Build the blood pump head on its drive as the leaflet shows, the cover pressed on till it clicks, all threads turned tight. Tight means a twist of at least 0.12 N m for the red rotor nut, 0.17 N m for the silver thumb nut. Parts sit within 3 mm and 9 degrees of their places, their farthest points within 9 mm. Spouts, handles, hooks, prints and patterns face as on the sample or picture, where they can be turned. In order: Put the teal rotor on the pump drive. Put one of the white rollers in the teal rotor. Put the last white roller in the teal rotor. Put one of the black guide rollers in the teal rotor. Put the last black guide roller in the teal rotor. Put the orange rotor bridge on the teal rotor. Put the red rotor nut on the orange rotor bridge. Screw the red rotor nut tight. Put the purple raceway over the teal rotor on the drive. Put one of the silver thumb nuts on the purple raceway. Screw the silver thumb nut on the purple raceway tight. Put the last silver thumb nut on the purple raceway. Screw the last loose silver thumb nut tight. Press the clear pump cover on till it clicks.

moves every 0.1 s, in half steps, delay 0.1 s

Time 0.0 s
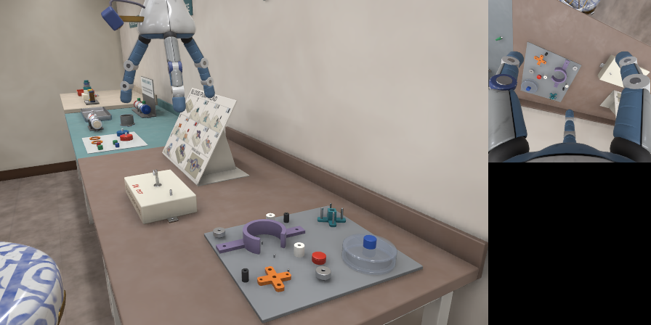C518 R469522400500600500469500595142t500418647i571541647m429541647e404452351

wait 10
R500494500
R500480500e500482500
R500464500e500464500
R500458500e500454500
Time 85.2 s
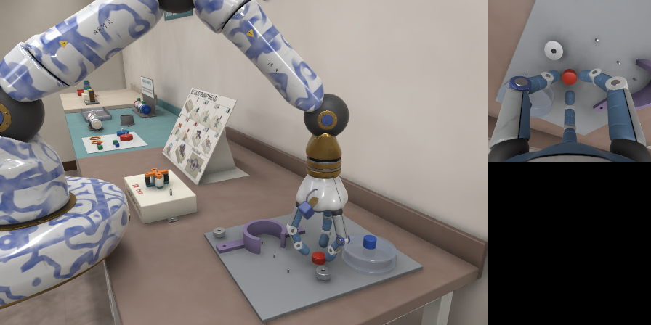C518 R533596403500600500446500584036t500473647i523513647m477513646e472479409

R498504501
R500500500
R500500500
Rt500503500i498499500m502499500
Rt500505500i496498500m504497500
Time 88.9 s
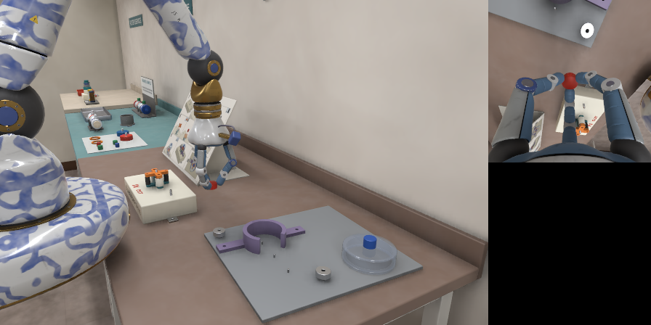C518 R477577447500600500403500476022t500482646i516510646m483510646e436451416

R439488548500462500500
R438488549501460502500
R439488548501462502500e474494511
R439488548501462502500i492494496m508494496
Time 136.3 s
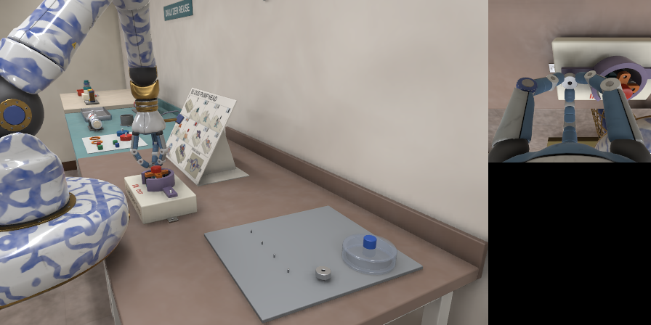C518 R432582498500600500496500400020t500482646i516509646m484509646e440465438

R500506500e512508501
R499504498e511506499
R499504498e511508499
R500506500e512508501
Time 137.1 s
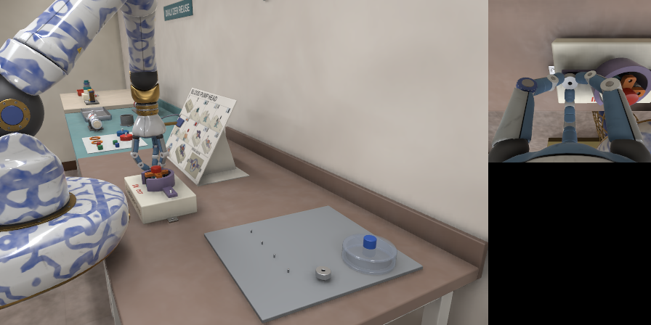C518 R431584498500600500496500400020t500482646i516509646m484509646e444467439

hold
R500504500
R500504500500506500500
R500504500500546500500
R500504500500588500500
R500502500500610500500
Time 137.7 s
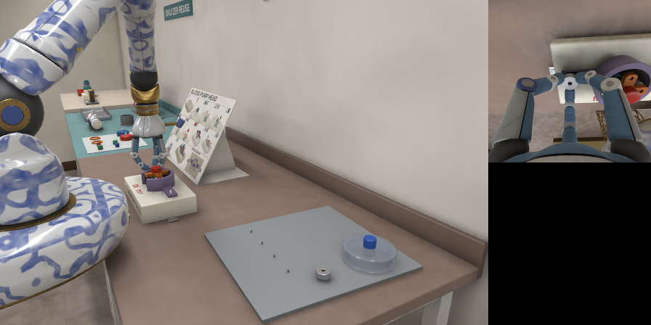C518 R431585498500600500483500401020t500482646i516509646m484509646e443467439

R500502500500618500500
R500502500500618500500
R502502499500616500500
R502502499500616500500i490496496m507495497
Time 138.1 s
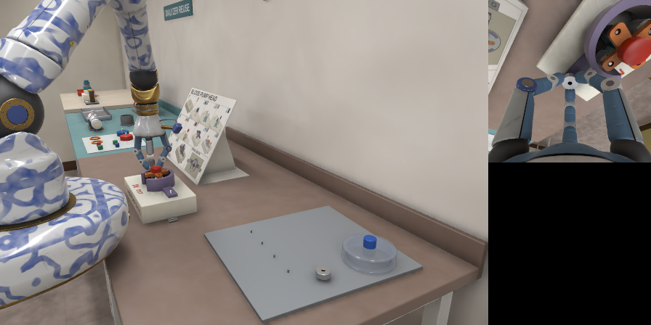C518 R431585498500600500417500445020t500482646i517508646m485509646e436464441

R499502498500618500500
R499500498500616500500
R500500500500618500500
R500500500499616498500e456496512
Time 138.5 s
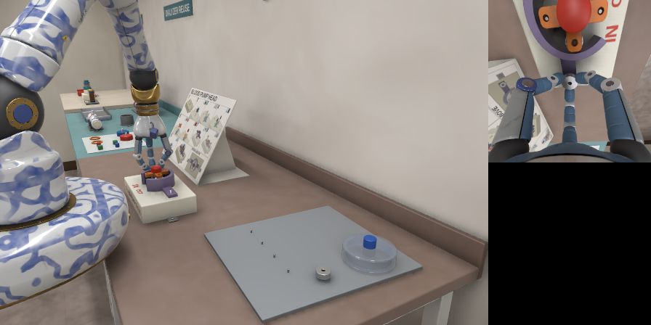C518 R431585498500600501403500525020t500482646i516509646m484509646e429462442

R500500500500616500500
R499500498500616500500
R499500498500614500500
R500500500500616500500
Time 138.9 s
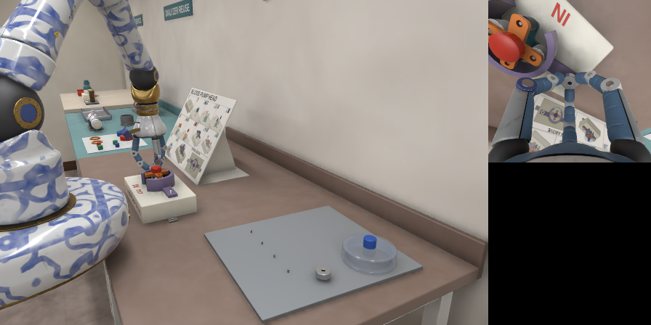C518 R432585498500600500454500589020t500482646i516509646m484509646e421462444

R500498500500614500500
R500498500500614500500
R500498500500616500500
R500498500500614500500i491494496m509495496e458504511
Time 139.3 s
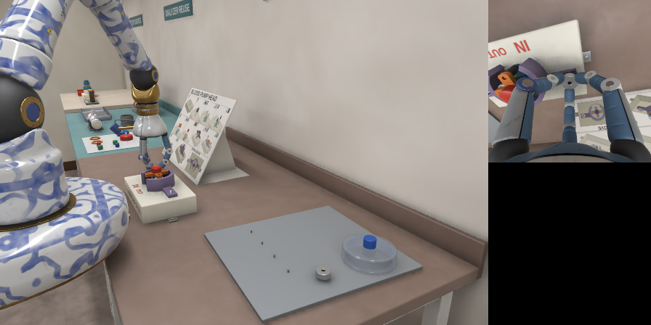C518 R432585498500600500535500594021t500482646i516509646m484509646e414462446

R500498500500614500500
R500498500500614500500
R500498500500616500500
R500496500500616500500
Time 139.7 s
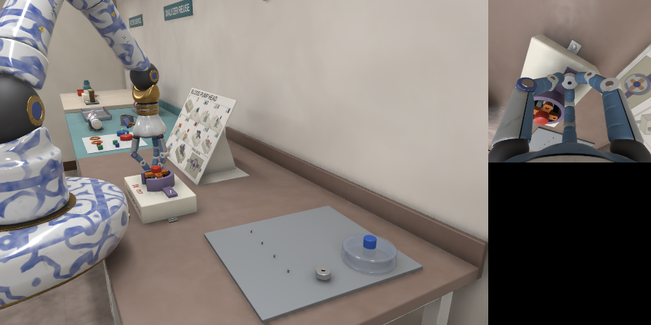C518 R432585498500600500593500537021t500482646i516509646m484509646e406463448

R500496500499616498500
R500498500499616498500
R500498500502616499500
R500496500502614499500
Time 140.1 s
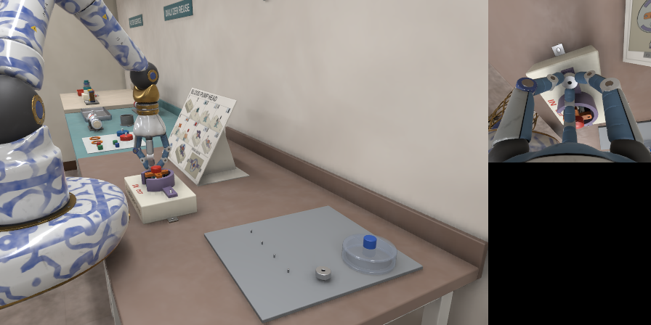C518 R431585498500600499589500455021t500482646i516509646m484509647e399465450

R500496500500614500500
R500496500500616500500e455520510
R500496500500616500500
R500496500499616498500
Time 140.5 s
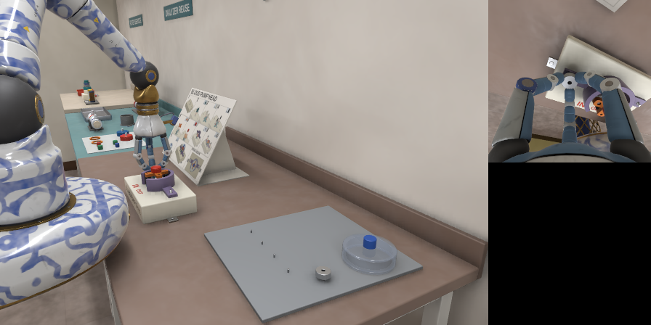C518 R431585498499600500527500404021t500481646i516509646m484509647e391468452

R502494499499606498500
R502494499500568500500
R502496499500526500500
hold
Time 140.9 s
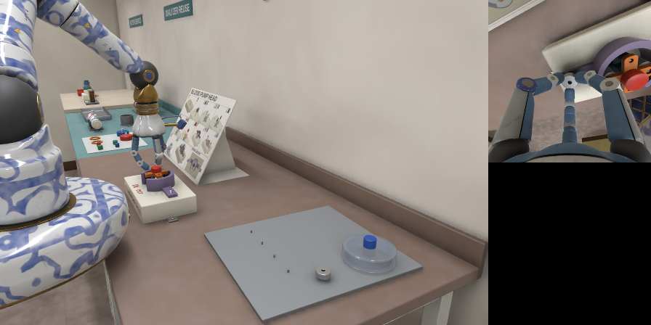C518 R431584498500600500458500409021t500482646i516509647m484509647e384472454

hold
R502496499502500499500t500505498i493496496m507496496
Rt500502499i498499499m502499499
R502494499500500500500t500499500i501500500m499500500
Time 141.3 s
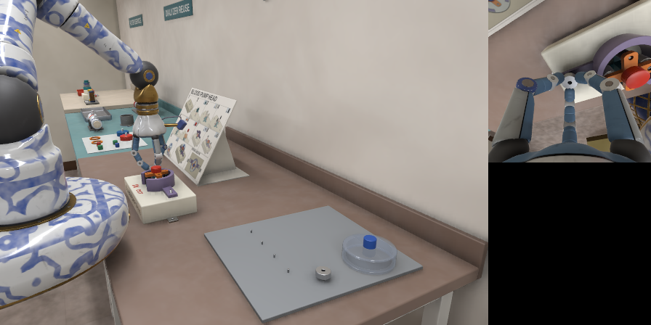C518 R431585498500600500456500410021t500482646i516509647m484509647e384472454

Rt500499500i501500500m499501500
Rt500498500i502501500m499501500
R499500498t500497500i502501500m499501500
Ri503502500m498501499
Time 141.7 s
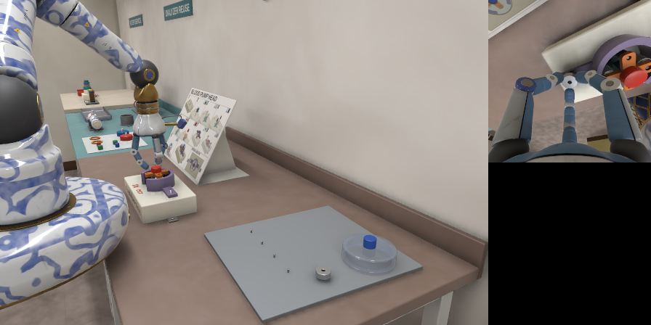C518 R432584498500600500456500410024t500480646i517509647m482511647e384472454

hold
Rt500499500
Rt500499500
hold
R500496500
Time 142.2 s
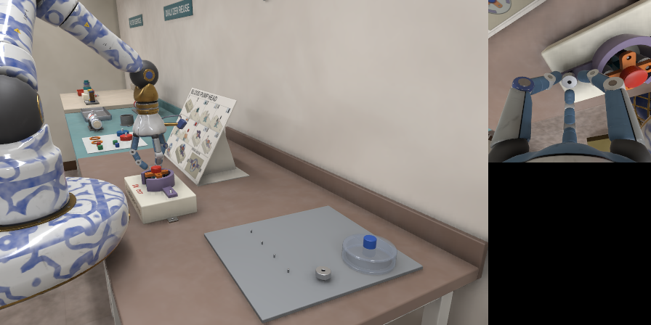C518 R432584498500600500456500410030t500477646i520511647m480512646e384472454

R500492500500492500500
R500492500500454500500
R500494500500412500500
R500496500500390500500
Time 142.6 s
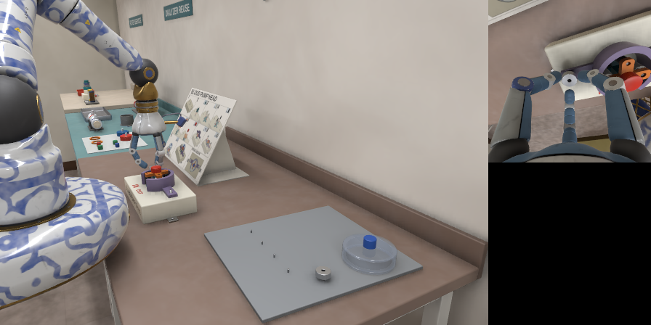C518 R432583498500600500477500403030t500477646i520511647m480512646e385470453

R500496500500384500500
R500496500500384500500
R500498500500384500500
R502500499500384500500e532486492
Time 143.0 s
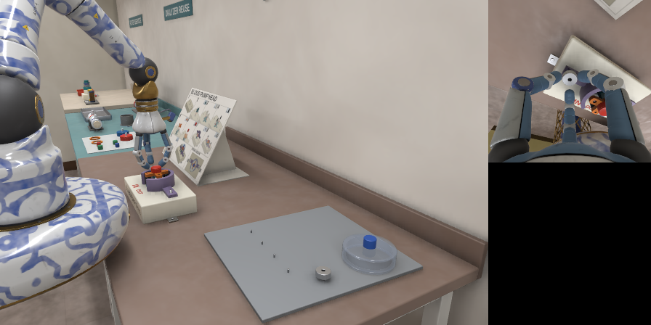C518 R431582498500600500557500418030t500477646i520511647m480512646e393466450

R502500499500386500500
R500498500500386500500
R499498498498384501500
R499500498498386501500
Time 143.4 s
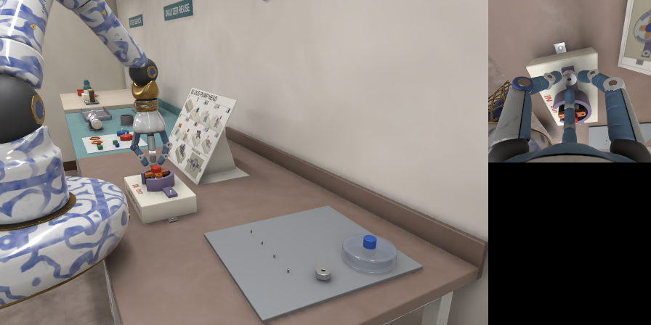C518 R432582498500600500599500487030t500477646i520511647m480512646e400463448

R500500500501386502500
R500500500501384502500
R502498499500386500500
R500498500500386500500
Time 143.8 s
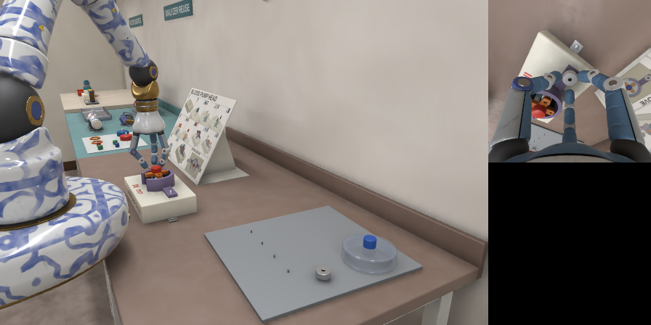C518 R432582498500600500576500565030t500477646i520511647m480512646e408461446

R500500500498384501500e526498493
R500500500498384501500
R500500500500384500500
R502498499500384500500
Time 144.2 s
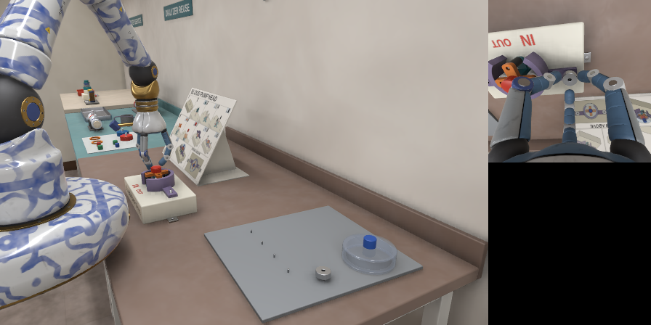C518 R431582498500600500502500600030t500477646i520511647m480512646e414460445

R501500497500386500500
R500500500500386500500
R500500500500384500500
R500500500498386501500
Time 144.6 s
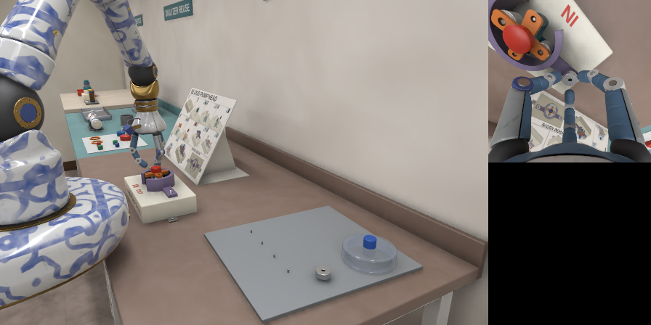C518 R432582498501600500428500569030t500477646i520511647m480512646e421460443

R500500500498384501500
R500500500500386500500
R500498500501386502500e528504492
R499500498500386500500
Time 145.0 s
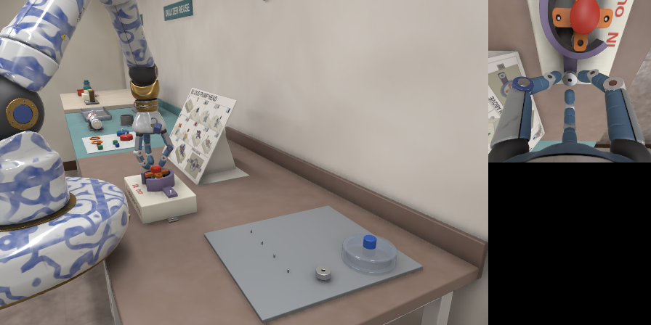C518 R432582498500600500400500492030t500477646i520511647m480512646e429461441

R499502498500386500500
R500502500500384500500
R500502500498384501500
R500502500500386500500
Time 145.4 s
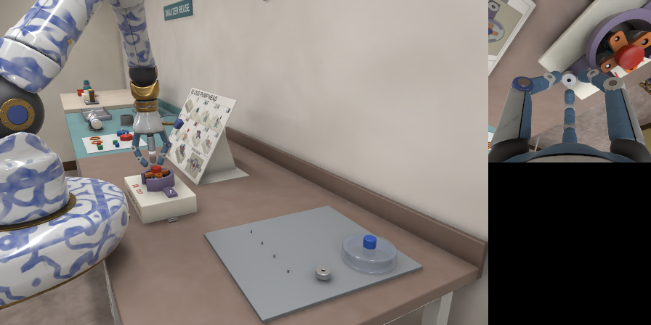C518 R432582498500600500439500421030t500477646i520511647m480512646e435463439

R500504500501392502500t500502500i497499500m502499500
R500506500501432502500t500505500i495498500m504498500
R500506500500482500500
R499504498500542500500t500505500i495497500m504498500
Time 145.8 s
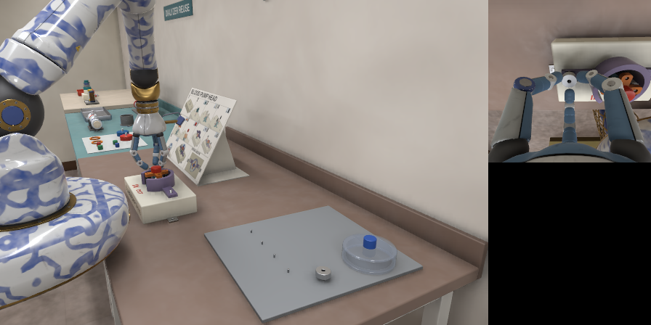C518 R432583498500600500495500400025t500480646i517510647m482510646e443466438

R499502498500588500500t500505500i495497500m504498500
R499500498500612500500t500499500i499500500m504498500
R500502500500616500500t500502499i496498498m502499499
R500502500500616500500t500506497i492496496m506497497e456488512
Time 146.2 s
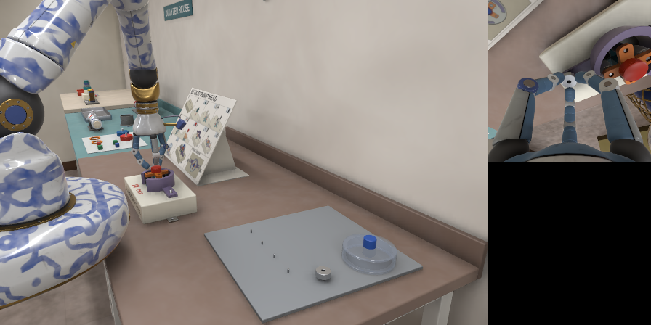C518 R431583498500600500438500421021t500481647i516509648m484509647e438464439

R500502500500618500500t500507497m506496496
R500500500500616500500i492495496
R500500500500614500500
R500502500499616498500t500505498
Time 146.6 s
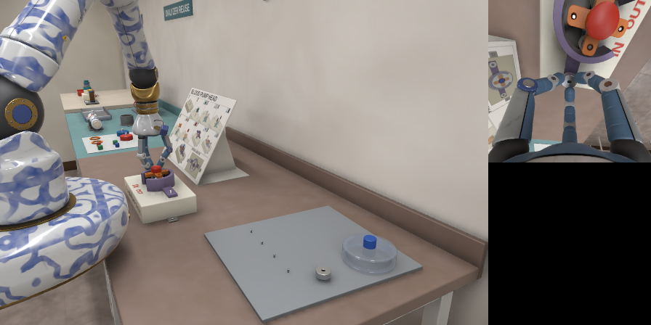C518 R431583498500600501400500494019t500483646i515509647m485509646e430462441

R500500500499616498500
R500500500500614500500
R500500500500616500500
R502500499500616500500
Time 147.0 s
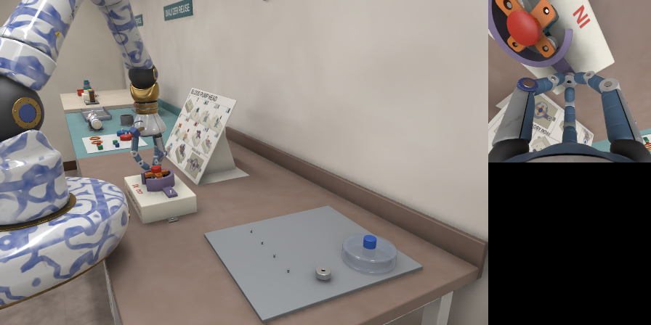C518 R431584498500600500428500570019t500483646i515508647m485509646e423461443

R500502500500616500500
R502502499500614500500
R501500497500614500500e460502510
R501500497500616500500
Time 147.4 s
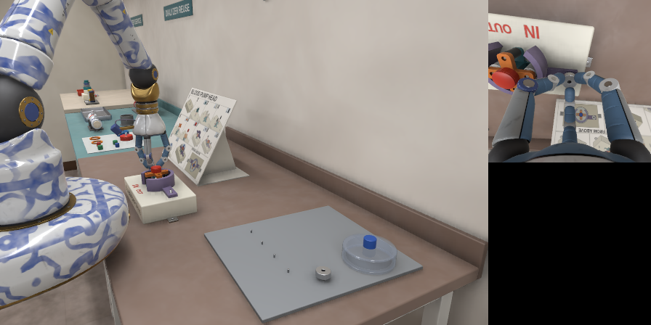C518 R431584498500600500504500600019t500483646i515508647m485509646e416461445

R499502498500614500500
R499502498500614500500
R499502498499616498500
R501502497499616498500
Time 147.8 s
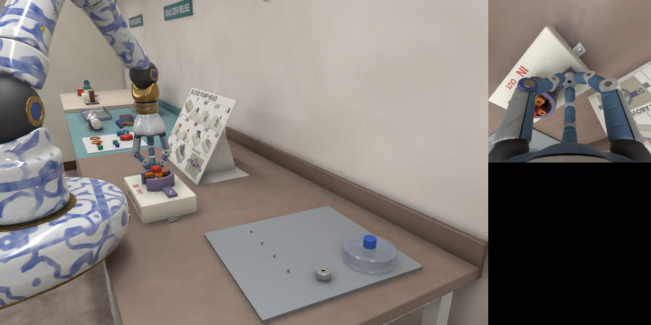C518 R431584498500600500577500564018t500483646i515508647m485509646e409462447

R501502497500616500500
R499502498500614500500
R499502498500614500500
R498502496500616500500e458514511
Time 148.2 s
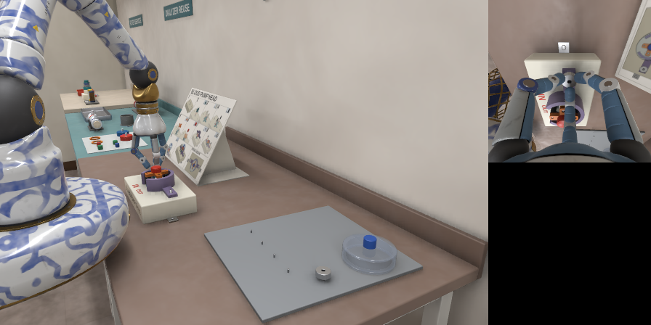C518 R432584498500600500599500485018t500483646i516508647m486509645e402463449

R498502496500614500500
R497502499500614500500i491497496m504496498
R497502499498616501500
R497502499500614500500
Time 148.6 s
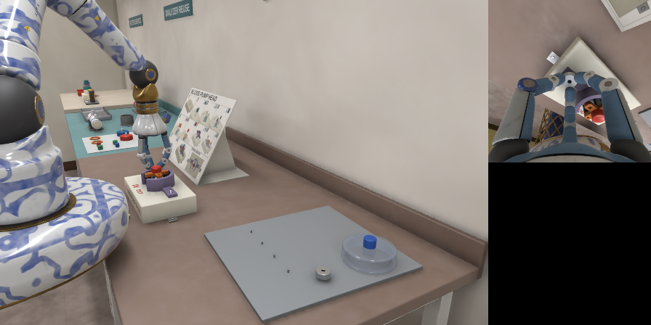C518 R432584498500600500555500417017t500483646i515508647m486509645e394466451

R497502499500614500500
R496502497500614500500
R497502499500608500500i493496497e459526513
R497504499498568501500t500503499i494496497m505497498
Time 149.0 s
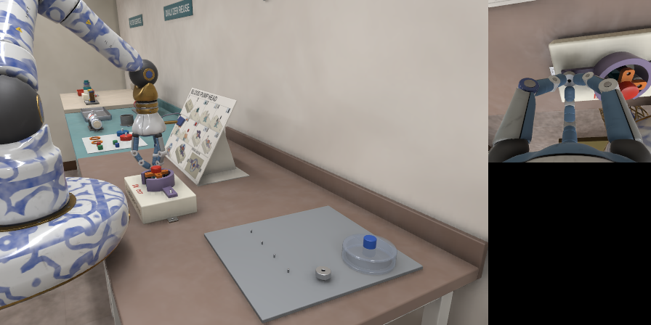C518 R431583498500600501476501403013t500486645i513507645m487507645e386470453

R498504501498528501500t500503499i493496497
R498504501500504500500t500503499i492496496m506497497
hold
hold
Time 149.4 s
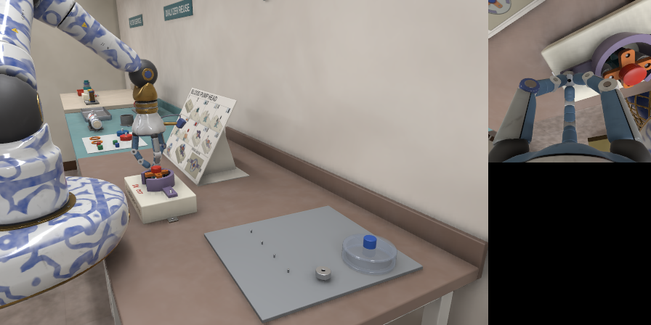C518 R431583498500600500455501411012t500487645i513507645m488507645e382472454

R500500500
R500498500498490501500t500499500i495498498m503499499
R500496500498454501500t500494501i502502500m497502500
R500496500500416500500t500490502i507505501m493504502
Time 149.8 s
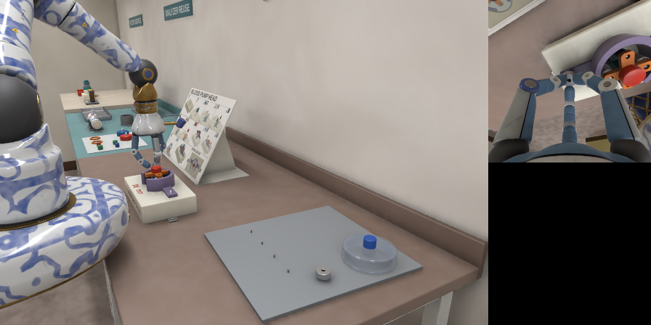C518 R431583498500600500460500408012t500487645i513507646m488507645e383472454

R500496500501396502500t500491502i508505501m492505502
R500496500500392500500
R500496500500390500500i503501500
R499498498500394500500
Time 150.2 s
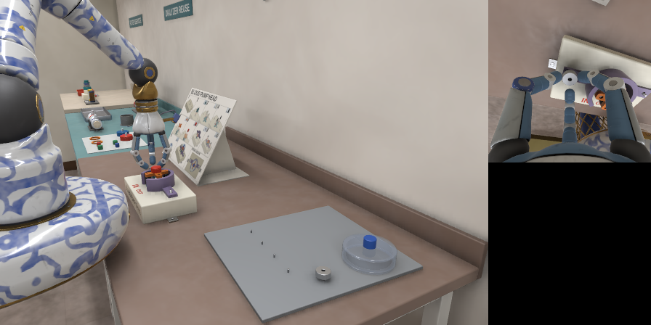C518 R431582498500600500534500406030t500477647i520512646m481511647e389468452

R500500500500394500500
R502500499500392500500e530490493
R502500499498392501500
R499500498498394501500
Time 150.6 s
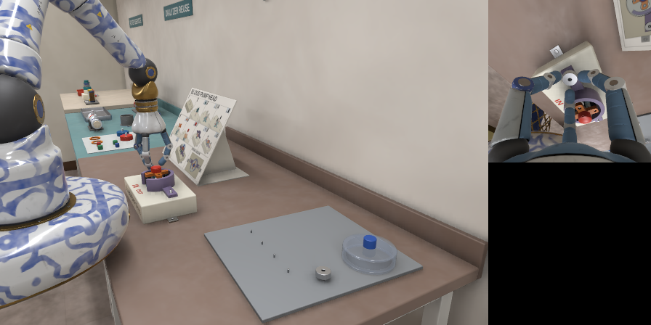C518 R431582498500600500590500456031t500477647i521511646m480512647e396464450

R500498500501392502500
R502498499501392502500
R500500500500392500500
R500500500500392500500
